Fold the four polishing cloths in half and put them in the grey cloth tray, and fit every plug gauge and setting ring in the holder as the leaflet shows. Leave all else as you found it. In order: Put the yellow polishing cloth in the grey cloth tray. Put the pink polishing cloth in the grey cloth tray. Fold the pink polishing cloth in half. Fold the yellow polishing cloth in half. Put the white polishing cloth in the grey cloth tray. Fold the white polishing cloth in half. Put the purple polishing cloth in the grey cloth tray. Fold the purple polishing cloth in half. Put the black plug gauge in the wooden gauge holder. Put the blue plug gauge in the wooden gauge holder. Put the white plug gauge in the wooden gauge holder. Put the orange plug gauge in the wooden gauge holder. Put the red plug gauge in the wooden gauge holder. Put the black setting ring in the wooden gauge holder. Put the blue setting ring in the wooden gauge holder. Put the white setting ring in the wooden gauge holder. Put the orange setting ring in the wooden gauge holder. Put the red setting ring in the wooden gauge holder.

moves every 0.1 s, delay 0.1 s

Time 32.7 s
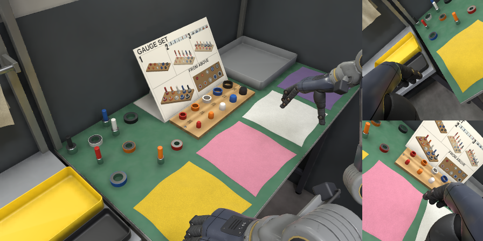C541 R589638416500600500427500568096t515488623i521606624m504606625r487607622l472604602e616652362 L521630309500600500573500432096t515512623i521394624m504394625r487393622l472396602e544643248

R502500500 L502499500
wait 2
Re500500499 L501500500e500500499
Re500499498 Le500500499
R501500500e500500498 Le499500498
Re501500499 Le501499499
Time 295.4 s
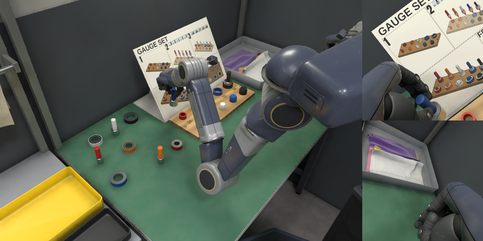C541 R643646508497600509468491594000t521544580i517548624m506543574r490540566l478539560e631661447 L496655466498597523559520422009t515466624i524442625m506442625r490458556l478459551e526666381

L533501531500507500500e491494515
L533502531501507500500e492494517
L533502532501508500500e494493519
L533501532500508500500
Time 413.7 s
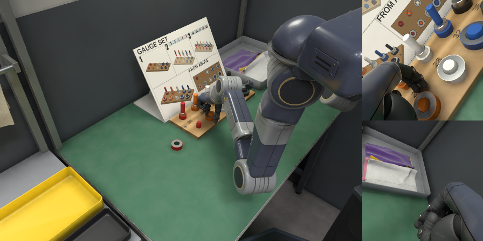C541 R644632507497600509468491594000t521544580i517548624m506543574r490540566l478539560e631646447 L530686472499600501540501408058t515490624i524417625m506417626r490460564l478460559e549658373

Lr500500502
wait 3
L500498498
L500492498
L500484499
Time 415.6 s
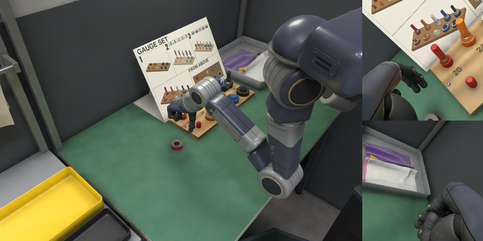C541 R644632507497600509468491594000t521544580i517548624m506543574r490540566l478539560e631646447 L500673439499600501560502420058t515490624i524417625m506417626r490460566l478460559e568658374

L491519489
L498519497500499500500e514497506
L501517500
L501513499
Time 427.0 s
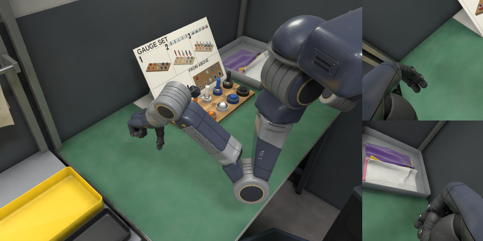C541 R643632507497600509468491594000t521544580i517548624m506543574r490540566l478539560e631646447 L475653399500600500572500431059t515490624i523417625m507416626r490460566l479461560e543657367

L473496464499493500500
L477497469500494500500
L481498474500495500500
L485498480499496501500e489497499
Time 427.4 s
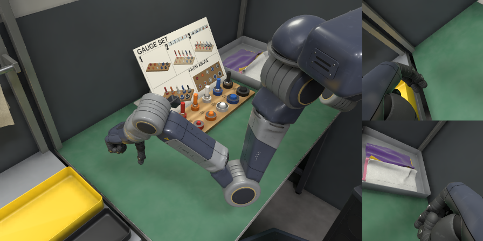C541 R643631507497600509468491594000t521544580i517548624m506543574r490540566l478539560e631646447 L464652385501600500578500437059t515490624i523417625m507416626r490460566l479461560e536654364

L490498485499497501500e491498502
L494498490500498500500e494498501
L496498493
hold
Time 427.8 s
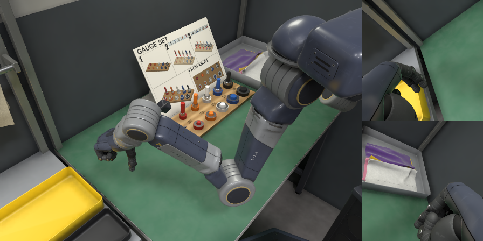C541 R643631507497600509468491594000t521544580i517548624m506543574r490540566l478539560e631646447 L461651380501600500580499440059t515490624i523417625m507416626r490460566l479461560e533653364

hold
hold
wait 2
L502500500
hold
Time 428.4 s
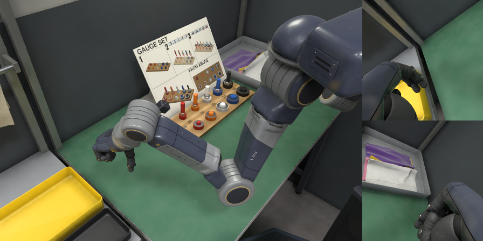C541 R643632507497600509468491594000t521544580i517548624m506543574r490540566l478539560e631646447 L461651380500600500580500440059t515490624i523417625m507416626r490460566l479461560e533653364

L502499500
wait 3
Li500499500
Lt500505501i500493501m499497500r500500503l501500501
Lt500513500i499489501m499489500r499499525l501502514
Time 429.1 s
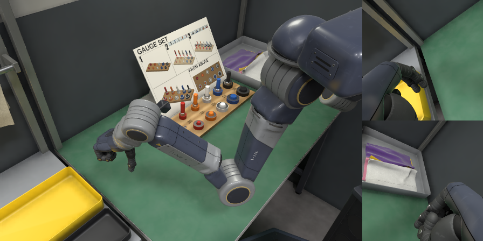C541 R643631507497600509468491594000t521544580i517548624m506543574r490540566l478539560e631646447 L461651380500600500580500440059t515490624i524416625m507416626r490460566l479461560e533654364

Lt500519499i498482499m498482500r497473551l499490538
Lt500517498i498484498m498481500r497445551l494460547
Lr498437529l490438529
Ll492446506
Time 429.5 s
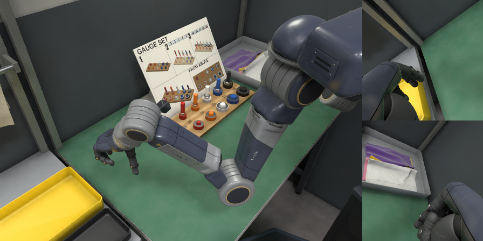C541 R643631507497600509468491594000t521544580i517548624m506543574r490540566l478539560e631646447 L461651380500600500580500440096t515510624i522396625m504397626r487424622l476440606e533654364

Ll498470493
Lr500493499l501489495
Rt500500502i500503501m500500501
Rt499498518i499518504m500501512r500499505l500500501 Ll501498499
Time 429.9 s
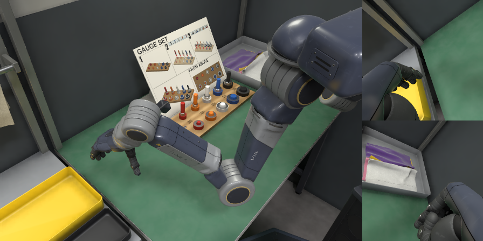C541 R643631507497600509468491594000t521544580i517548624m506543574r490540566l478539560e631646447 L461651380500600500580500440096t515512623i521394624m504394626r487394622l471397603e533654364

Rt497481539i500532505m499512533r499502526l501497514
Rt495458541i502550500m498541547r498529551l498510538
Rt496447525i504539497m498554538r498557549l494542546
Rt498462507i504526496m499545518r499558528l493563529
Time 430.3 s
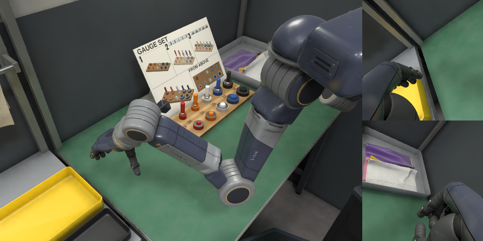C541 R643632507497600509468491594043t517518623i518587629m504566617r489551607l477539587e631646447 L461651380500600500580500440096t515512623i521394624m504394626r487393622l472396602e533654364

Rt499481498i503513496m500528502r499541505l496555505
Rt499493498m500513499r500516498l500525495
Rr500509499l500510495
Ri500504499
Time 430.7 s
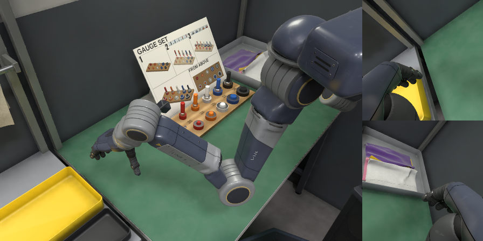C541 R643632507497600509468491594096t515489623i521602625m504605625r488603622l473599605e631646447 L461651380500600500580500440096t515512623i521394624m504394626r487393622l472396602e533654364

hold
hold
hold
hold
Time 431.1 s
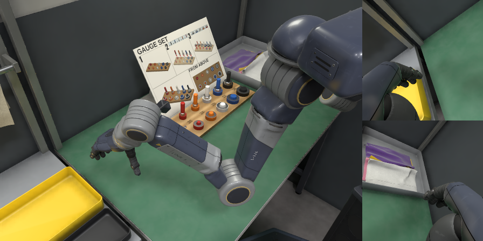C541 R643631507497600509468491594096t515488623i521605624m504606625r488607622l472603603e631646447 L461651380500600500580500440096t515512623i521394624m504394626r487393622l472396602e533654364

hold
hold
hold
hold
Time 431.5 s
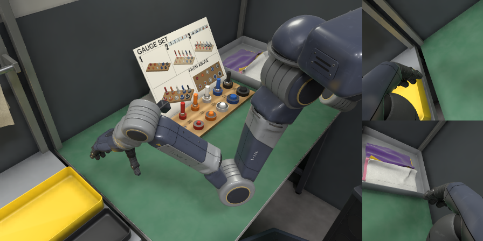C541 R643631507497600509468491594096t515488623i521606624m504606625r488607622l472604603e631646447 L461651380500600500580500440096t515512623i521394624m504394626r487393622l472396602e533654364

hold
hold
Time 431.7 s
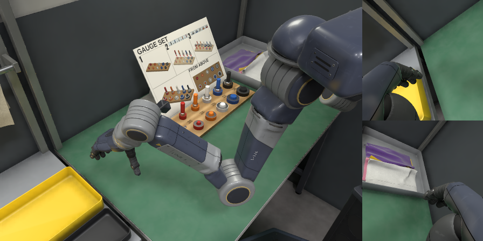C541 R643631507497600509468491594096t515488623i521606624m504606625r488607622l472604603e631646447 L461651380500600500580500440096t515512623i521394624m504394626r487393622l472396602e533654364

hold
hold
hold
hold
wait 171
done
